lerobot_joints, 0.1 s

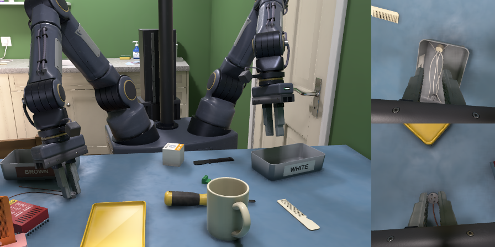R joints 40 22 19 103 -18 42 132, 455 -367 916, 22 16 -96, 56 -83 -1, 15. L joints -5 21 15 102 -36 54 135, 486 146 1017, 27 -1 -96, -95 -15 -27, 28. Torso joints 502. Base. Camera 1216 -346 1304, -90 31 -30, 32 95 0
{"right_j1.pos": 40.1, "right_j2.pos": 21.8, "right_j3.pos": 18.9, "right_j4.pos": 102.8, "right_j5.pos": -17.6, "right_j6.pos": 41.6, "right_j7.pos": 131.7, "right_grip.pos": 14, "left_j1.pos": -5.5, "left_j2.pos": 20.8, "left_j3.pos": 14.6, "left_j4.pos": 102.2, "left_j5.pos": -36.1, "left_j6.pos": 53.7, "left_j7.pos": 135.4, "left_grip.pos": 26, "t1.pos": 502.1, "forward.pos": 0.0, "left.pos": 0.0, "turn_left.pos": 0.0}

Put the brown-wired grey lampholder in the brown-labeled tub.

{"right_j1.pos": 40.2, "right_j2.pos": 19.0, "right_j3.pos": 19.6, "right_j4.pos": 101.7, "right_j5.pos": -15.7, "right_j6.pos": 45.3, "right_j7.pos": 130.6, "right_grip.pos": 0, "left_j1.pos": -5.8, "left_j2.pos": 21.4, "left_j3.pos": 16.6, "left_j4.pos": 100.4, "left_j5.pos": -32.3, "left_j6.pos": 55.3, "left_j7.pos": 132.6, "left_grip.pos": 36, "t1.pos": 502.1, "forward.pos": 0.2, "left.pos": 0.0, "turn_left.pos": 0.0}
